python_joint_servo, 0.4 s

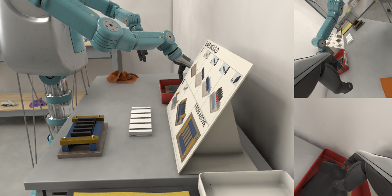R joints 56 10 -65 60 18 -61 71, 618 -76 55, 3 14 -99, 97 -25 0, 25, tips 15 19 125, 15 75 125, 6 44 74. L joints 64 54 -85 117 65 -37 -11, 410 120 131, 15 -6 -99, -30 95 -10, 27, tips 15 -18 124, 15 -77 125, 6 -43 74. Torso joints 371. Base. Camera 431 -1170 383, 0 94 -34, 100 -1 -3
right.servo_j([0.984, 0.170, -1.141, 1.043, 0.321, -1.056, 1.242])
right.gripper.move(0.025)
right.move_thumb(0.015, 0.019, 0.125)
right.move_index(0.015, 0.075, 0.125)
right.move_middle(0.006, 0.044, 0.074)
left.servo_j([1.120, 0.950, -1.484, 2.045, 1.138, -0.649, -0.184])
left.gripper.move(0.027)
left.move_thumb(0.015, -0.018, 0.124)
left.move_index(0.015, -0.077, 0.125)
left.move_middle(0.006, -0.043, 0.074)
torso.move(0.371)
base.move(0.000, 0.000, 0.000)

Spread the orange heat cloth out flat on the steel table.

right.servo_j([1.010, 0.237, -1.172, 1.204, 0.360, -1.142, 1.220])
right.gripper.move(0.026)
right.move_thumb(0.015, 0.018, 0.125)
left.servo_j([1.119, 0.949, -1.484, 2.044, 1.137, -0.649, -0.185])
left.gripper.move(0.028)
left.move_middle(0.007, -0.043, 0.075)
